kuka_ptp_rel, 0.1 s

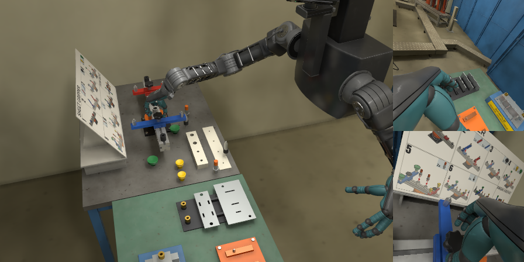R joints 38 38 -33 93 18 -90 61, 628 -344 176, 0 1 -100, 79 -61 -1, 53, tips 15 12 124, 24 81 125, 6 81 125, -10 40 66. L joints -21 37 74 135 66 -97 76, 327 542 403, 64 -45 -62, -40 -89 24, 96, tips 15 12 123, 21 -106 124, 4 -106 125, -13 -107 122. Torso joints 407. Base. Camera 908 959 1202, -26 -71 -65, -93 36 -3

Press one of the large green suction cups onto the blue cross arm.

R: PTP_REL {A1 0.88, A2 -0.19, A3 -0.39, A4 0.42, A5 -0.12, A6 -0.65, A7 -0.86}
R: GRIP(64.5)
